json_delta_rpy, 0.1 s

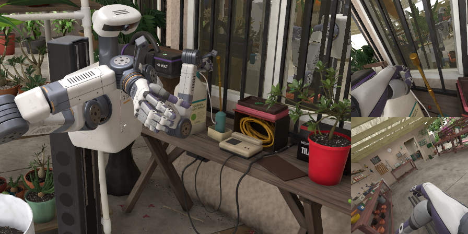R 454 -406 547, 94 2 -35, 4 -100 7, 96, tips 15 -12 123, 21 106 124, 4 106 125, -13 107 122, -28 104 102. L 208 708 326, 24 43 -87, 24 -90 -37, 0, tips 33 -78 94, 28 -110 121, 5 -40 64, -10 -37 59, -22 -38 54. Base. Camera 783 -1313 897, -32 88 -35, 94 35 2

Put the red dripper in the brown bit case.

{"left": {"position": {"x": -7.4, "y": 21.9, "z": 2.7}, "rotation": {"roll": -3.2, "pitch": 1.7, "yaw": -1.9}}}
